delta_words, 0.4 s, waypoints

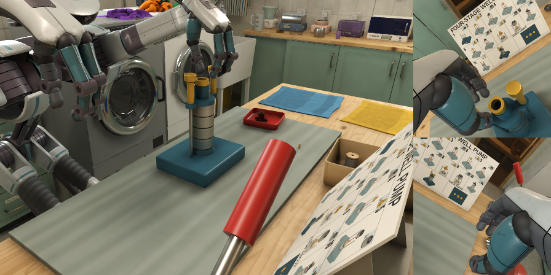R -204 175 481, 1 100 0, 81 -1 -58, 49, tips 21 23 153, 34 92 154, 9 93 155. L 7 203 801, 0 100 0, -80 0 60, 27, tips 21 -34 153, 34 -81 154, 9 -82 154. Camera 1374, 1 44 90, 100 -1 0

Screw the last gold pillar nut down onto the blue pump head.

R right 3 up 1 away 3 tipaway 0 open 1t500500500i500500500m500500500 L right 25 away 46 ccw 10 open 1t500500500i500500501m501501500
